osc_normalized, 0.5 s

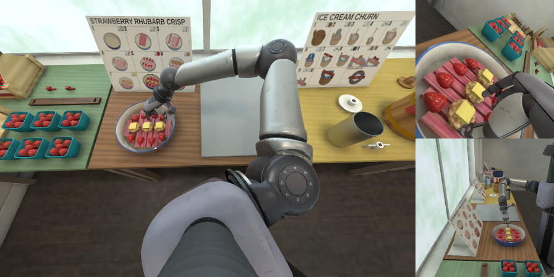R 463 31 84, -14 7 -99, 41 91 0, 33, tips 13 7 105, 12 70 106, 6 37 58, -8 34 52. Base. Head -26 67. Camera 104 -26 583, 35 -17 -92, -44 -90 0

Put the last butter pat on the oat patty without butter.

[-0.127, -0.598, 0.149, -0.071, -0.130, -0.003, -0.51, 0.000, -0.058, -0.011, -0.001, 0.065, -0.010, -0.006, 0.002, 0.013, 0.000, -0.001, 0.016, 0.000, 0.000, 0.000, 0.000, 0.000]
